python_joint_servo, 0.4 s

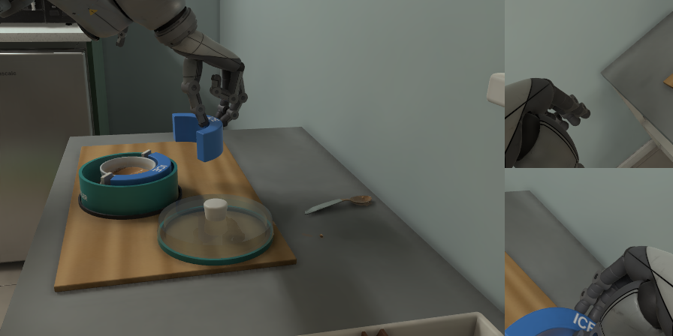R joints 121 53 -111 109 82 -42 67, 684 -55 895, 1 0 -100, 93 37 1, 16, tips 16 33 134, 26 65 135, 7 66 135, -11 45 61. L joints 59 98 -31 129 87 -78 52, 540 389 956, 0 0 -100, -100 0 0, 104, tips 9 10 133, 25 -112 135, 6 -113 135, -11 -113 131. Torso joints 459. Base. Camera 657 -864 1118, 11 93 -36, 99 -11 2
right.servo_j([2.108, 0.919, -1.932, 1.905, 1.433, -0.741, 1.163])
right.gripper.move(0.016)
right.move_thumb(0.016, 0.033, 0.134)
right.move_index(0.026, 0.065, 0.135)
right.move_middle(0.007, 0.066, 0.135)
right.move_ring(-0.011, 0.045, 0.061)
left.servo_j([1.031, 1.715, -0.548, 2.247, 1.520, -1.363, 0.912])
left.gripper.move(0.104)
left.move_thumb(0.009, 0.010, 0.133)
left.move_index(0.025, -0.112, 0.135)
left.move_middle(0.006, -0.113, 0.135)
left.move_ring(-0.011, -0.113, 0.131)
torso.move(0.459)
base.move(0.000, 0.000, 0.000)

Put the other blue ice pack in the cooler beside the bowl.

right.servo_j([2.072, 0.987, -1.859, 1.936, 1.615, -0.659, 0.740])
right.gripper.move(0.001)
right.move_thumb(0.018, 0.051, 0.129)
right.move_index(0.025, 0.057, 0.133)
right.move_middle(0.007, 0.058, 0.132)
right.move_ring(-0.011, 0.046, 0.060)
left.servo_j([1.028, 1.716, -0.548, 2.248, 1.519, -1.359, 0.913])
torso.move(0.460)
